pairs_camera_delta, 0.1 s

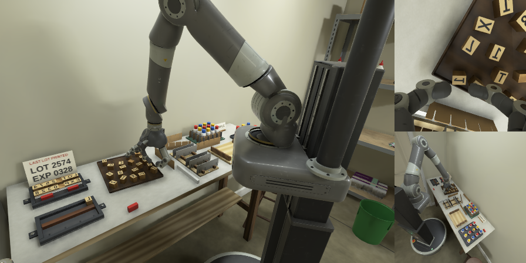R -194 144 964, -11 90 42, -88 -28 38, 25, tips 0 -26 158, 30 124 157, 0 23 160, -30 122 159. Base. Camera 571, 6 -92 -39

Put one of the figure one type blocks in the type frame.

position x=+0 y=+3 z=+1 rotation rx=+0.0 ry=-0.1 rz=-0.1 thumb thumb_x=+0 thumb_y=-1 thumb_z=+0 index index_x=+0 index_y=+0 index_z=+0 middle middle_x=+0 middle_y=+0 middle_z=+0 ring ring_x=+0 ring_y=+3 ring_z=-2 | base forward=+0 left=+0 turn_left=+0.0
